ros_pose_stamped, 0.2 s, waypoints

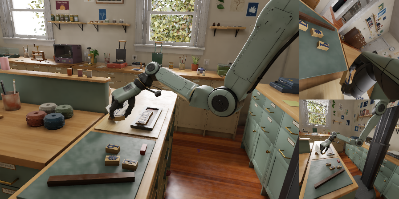R 638 -182 954, 30 -15 -94, 72 68 12, 28, tips 20 23 149, 20 86 150, 8 54 76, -13 52 67. Base. Camera 331 595 1305, 20 -93 -31, -97 -22 4
pose: {position: {x: 0.6383, y: -0.1823, z: 0.9543}, orientation: {x: 0.398, y: 0.901, z: -0.008, w: 0.169}}
gripper: {position: 0.0284}
thumb: {thumb_x: 0.0195, thumb_y: 0.0228, thumb_z: 0.1486}
index: {index_x: 0.0198, index_y: 0.0864, index_z: 0.1500}
middle: {middle_x: 0.0084, middle_y: 0.0544, middle_z: 0.0758}
ring: {ring_x: -0.0134, ring_y: 0.0519, ring_z: 0.0671}
base: {forward: 0.0000, left: 0.0000, turn_left: 0.000}

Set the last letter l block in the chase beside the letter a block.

pose: {position: {x: 0.6045, y: -0.2812, z: 0.9542}, orientation: {x: 0.522, y: 0.837, z: -0.040, w: 0.161}}
gripper: {position: 0.0129}
thumb: {thumb_x: 0.0205, thumb_y: 0.0394, thumb_z: 0.1457}
index: {index_x: 0.0211, index_y: 0.0707, index_z: 0.1470}
middle: {middle_x: 0.0085, middle_y: 0.0545, middle_z: 0.0759}
ring: {ring_x: -0.0133, ring_y: 0.0519, ring_z: 0.0670}
base: {forward: 0.0000, left: 0.0000, turn_left: 0.001}
